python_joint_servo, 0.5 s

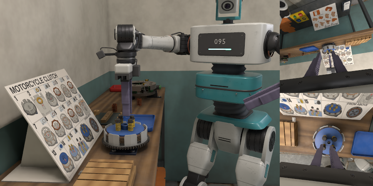R joints 94 17 -88 58 -88 95 101, 590 -131 955, 0 -1 -100, -86 -50 0, 24. L joints 4 47 16 121 101 -82 -41, 415 216 997, 33 -80 -50, 92 38 0, 40. Torso joints 342. Base. Camera 1229 463 1196, -75 -63 -20, -64 77 -2
right.servo_j([1.647, 0.296, -1.544, 1.013, -1.540, 1.652, 1.761])
right.gripper.move(0.024)
left.servo_j([0.074, 0.816, 0.283, 2.110, 1.757, -1.436, -0.708])
left.gripper.move(0.040)
torso.move(0.342)
base.move(0.000, 0.000, 0.000)

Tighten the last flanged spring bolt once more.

right.servo_j([1.624, 0.428, -1.546, 1.127, -1.544, 1.638, 1.702])
